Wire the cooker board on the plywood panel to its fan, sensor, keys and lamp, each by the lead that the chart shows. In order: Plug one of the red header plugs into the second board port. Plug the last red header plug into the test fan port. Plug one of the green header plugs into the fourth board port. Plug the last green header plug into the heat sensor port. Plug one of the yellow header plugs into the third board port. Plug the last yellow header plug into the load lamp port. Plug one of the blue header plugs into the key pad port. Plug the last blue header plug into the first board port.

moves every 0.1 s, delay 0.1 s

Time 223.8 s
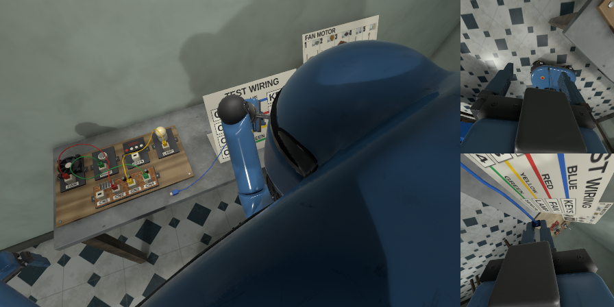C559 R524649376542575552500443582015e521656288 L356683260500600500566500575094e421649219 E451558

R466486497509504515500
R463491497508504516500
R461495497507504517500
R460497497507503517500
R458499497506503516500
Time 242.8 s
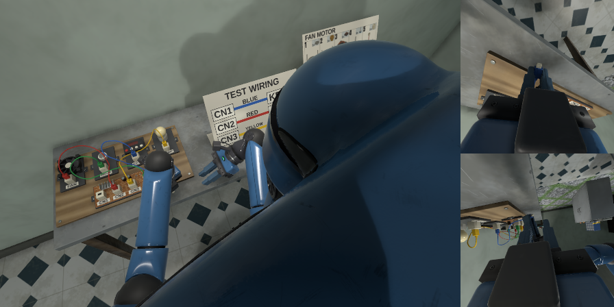C559 R473684336425557467540500408025e524657276 L441695334488599511431500428015e451643247 E451558

L486451503
L485449501501496499500
L485450499503493498500
L486457498504489497500
L487467499505486496500
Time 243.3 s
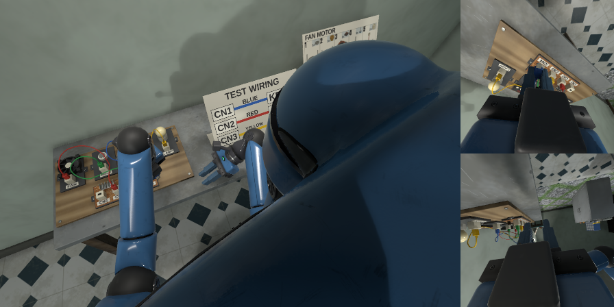C559 R473684336425557467540500408025e524657276 L433668334489598514437504423015e448640252 E451558

L490478502506484496500
L492488503507484495500
L494495504507484495500
L496500504507483494500
L497503505507483494500
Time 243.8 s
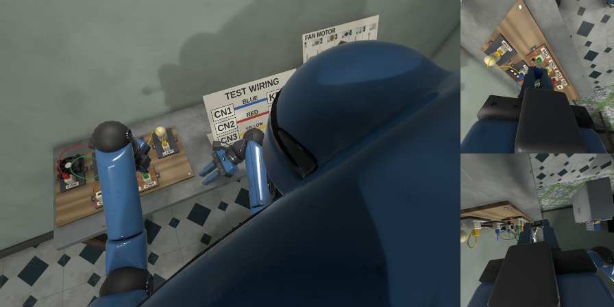C559 R473684336425557467540500408025e524657276 L429660336493597523464519409015e445639252 E451558

L497504506506484494500
L497504506506484493500
L498504505506484493500
L498504505506484493500
L497504505506484493500
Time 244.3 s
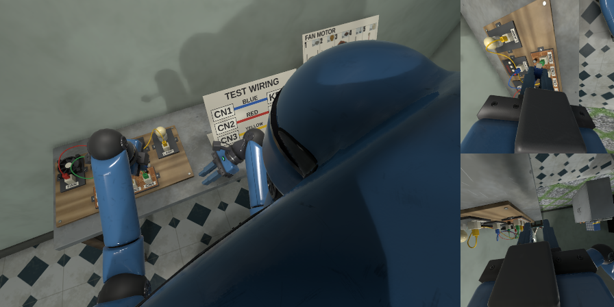C559 R473684336425557467540500408025e524657276 L427662339496594533497533406015e443641249 E451558

L497504505506484492500
L498504505506485491500
L498503505506485491500
L498502504506484491500
L498502504505485491500
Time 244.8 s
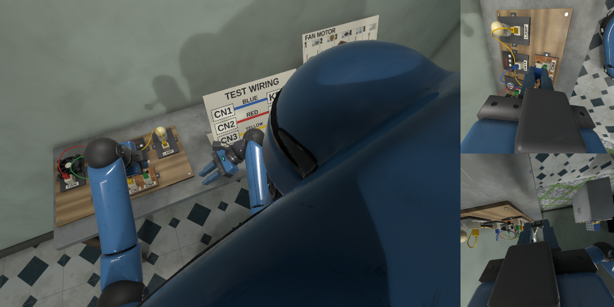C559 R473684336425557467540500408025e524657276 L426664342500590543531541414015e442643246 E451558

L498502504505485491500
L497502504505485491500
L497502504505485490500
L498501504505485489500
L497501503505485490500
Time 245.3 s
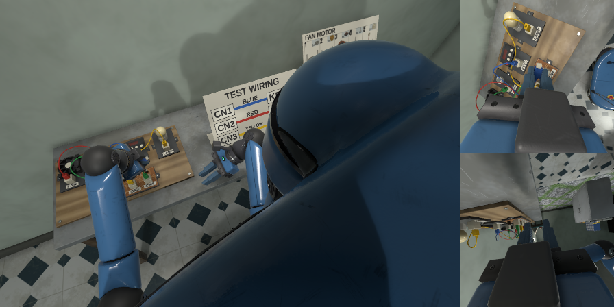C559 R473684336425557467540500408025e524657276 L425666344502586551561539431015e442645243 E451558

L497501503505486490500
L498501503505486489500
L497500503505486489500
L497500503505486489500
L497500503504486488500
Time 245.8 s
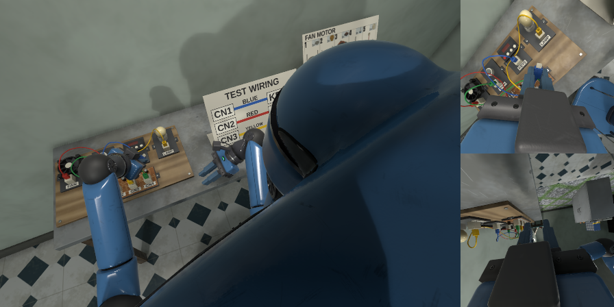C559 R473684336425557467540500408025e524657276 L423666346504580560584529455015e441647239 E451558

L497500503504486488500
L497500502504487488500
L497499502505487488500
L496499502505487488500
L496499502504487488500
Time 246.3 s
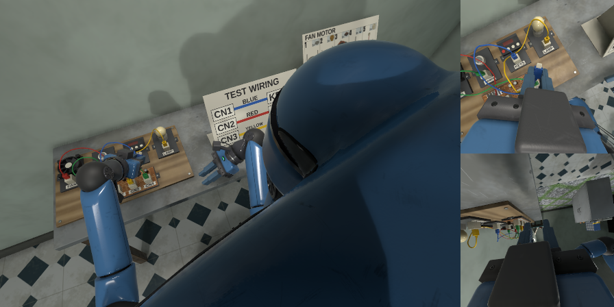C559 R473684336425557467540500408025e524657276 L421666347506574567597511480015e441648236 E451558

L496499502504487487500
L496499501504487487500
L496499501504488487500
L496498501504488487500
L496498501505488486500
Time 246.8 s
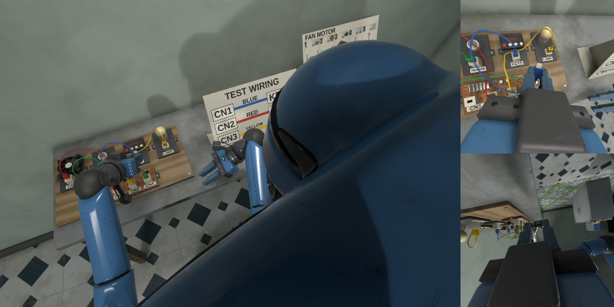C559 R473684336425557467540500408025e524657276 L419666348506567574599487505015e441649233 E451558

L496498500505488486500
L495498500504488486500
L495498500504488486500
L495498500504489486500
L495497500504489486500
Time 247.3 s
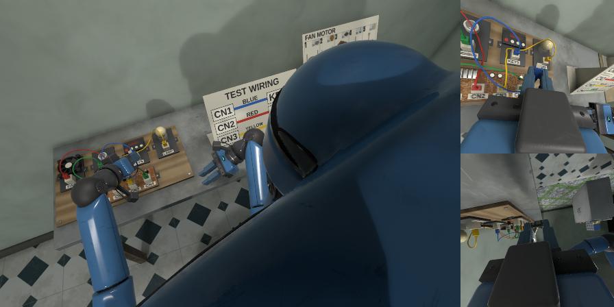C559 R473684336425557467540500408025e524657276 L416665349505559580588460524015e441651230 E451558

L495497500504489486500
L495498499504490487500
L497498499503494492500
L499499500
hold
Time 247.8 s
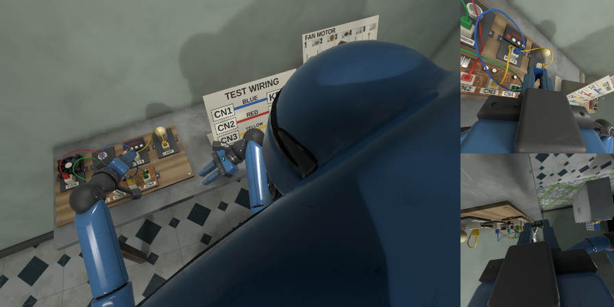C559 R473684336425557467540500408025e524657276 L414664348503553585573441534015e442652227 E451558

L500500500500500500500
L500499500500499499500
L498498500502495494500
L496497499504492488500
L494497498504490485500
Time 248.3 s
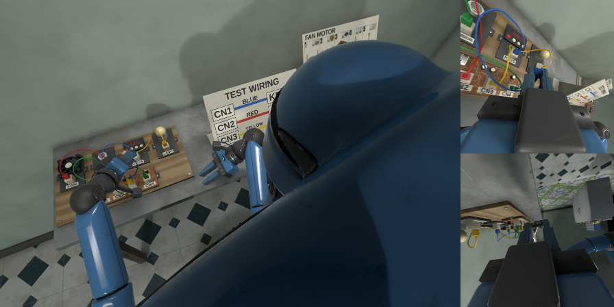C559 R473684336425557467540500408025e524657276 L413663348502551586567436537015e442652227 E451558

L493497498504490485500
L493497498505490485500
L494497498505490485500
L494497498505490485500
L493497498505490485500
